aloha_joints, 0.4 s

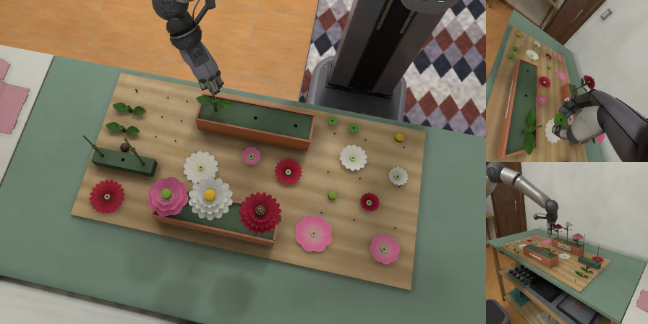R joints 151 31 -45 83 -137 68 61, 433 -451 1006, 0 0 -100, 70 71 0, 20, tips 12 23 105, 20 55 106, 5 56 105, -8 35 51. Torso joints 765. Base. Camera 885 -263 1859, -31 -8 -95, -22 98 -1
[2.633, 0.539, -0.783, 1.448, -2.399, 1.183, 1.062, 0.25, 0.012, 0.023, 0.105, 0.020, 0.055, 0.106, 0.005, 0.056, 0.105, -0.008, 0.035, 0.051, 0.765, 0.000, 0.000, 0.000]

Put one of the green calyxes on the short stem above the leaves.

[2.618, 0.547, -0.774, 1.438, -2.395, 1.177, 1.059, 0.07, 0.013, 0.029, 0.103, 0.020, 0.053, 0.106, 0.005, 0.053, 0.104, -0.008, 0.034, 0.051, 0.765, 0.000, 0.000, 0.000]
